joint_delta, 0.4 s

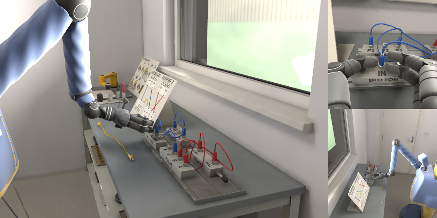R joints 136 -2 -132 131 -73 -47 -47, 764 30 103, 94 5 -33, 5 -100 0, 15, tips 0 -19 158, 15 18 160, -15 18 160. Torso joints 377. Base. Camera 573 -1284 538, 18 95 -27, 98 -19 -1

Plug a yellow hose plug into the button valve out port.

R540628537524661615131500t500500500i500501500m500500500 B500500500
